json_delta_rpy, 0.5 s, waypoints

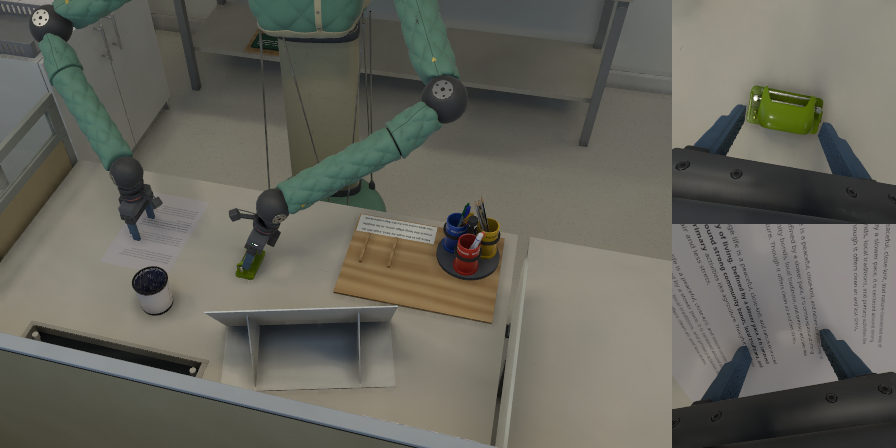R 651 -432 13, 0 0 -100, 98 -19 0, 80. L 769 -81 58, -5 -36 -93, -98 21 -3, 85. Base. Camera 2026 311 1519, -68 -9 -72, -10 99 -3

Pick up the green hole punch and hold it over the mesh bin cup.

{"right": {"position": {"x": -0.8, "y": -1.1, "z": -3.0}, "rotation": {"roll": -0.2, "pitch": 0.1, "yaw": -0.1}}, "left": {"position": {"x": -0.8, "y": -7.5, "z": 14.0}, "rotation": {"roll": 21.0, "pitch": -3.0, "yaw": 0.7}}, "base": {"forward": 0.0, "left": 0.1, "turn_left": 0.0}}
